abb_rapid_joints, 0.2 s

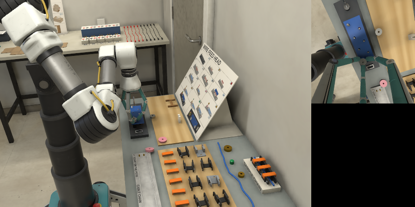R joints 29 31 -74 131 37 -106 136, 314 -34 58, 0 0 -100, 63 -78 0, 20, tips 0 -17 199, 14 8 199, -14 8 199. Torso joints 485. Camera 279 -1098 715, 11 87 -49, 99 -15 -5
MoveAbsJ [29.0,30.5,-74.1,131.4,37.3,-106.3,136.4], vmax, fine, tool0;
g_MoveTo 19.7;
Set_thumb [0.0,-16.6,199.3];
Set_index [14.1,8.0,199.4];
Set_middle [-13.8,7.9,199.5];
Set_torso [485.1];

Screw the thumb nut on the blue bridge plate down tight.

MoveAbsJ [31.8,31.5,-76.9,131.6,39.0,-104.4,125.0], vmax, fine, tool0;
g_MoveTo 21.5;
Set_thumb [0.0,-17.4,199.2];
Set_index [15.0,9.0,199.4];
Set_middle [-14.8,8.9,199.5];
